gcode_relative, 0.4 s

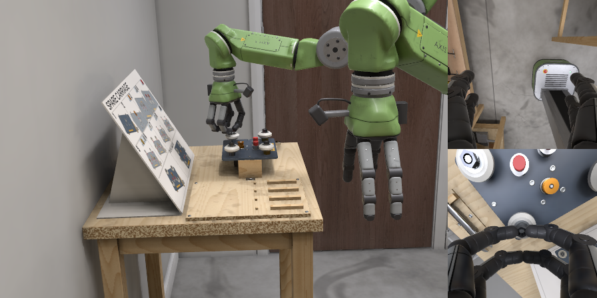R 606 -374 902, -1 0 -100, 55 84 0, 8, tips 18 -12 130, 18 11 131, -18 7 128, -18 -6 128. L 385 364 1009, 0 0 -100, 0 -100 0, 126, tips 18 74 147, 18 -74 147, -18 -74 147, -18 74 147. Base. Camera 584 1164 1336, 2 -95 -30, -100 -1 -5

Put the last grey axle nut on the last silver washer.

T1 G91 G1 X-12.4 Y-6.7 Z-0.2 A-0.4 B-0.1 C-48.3 S0.0
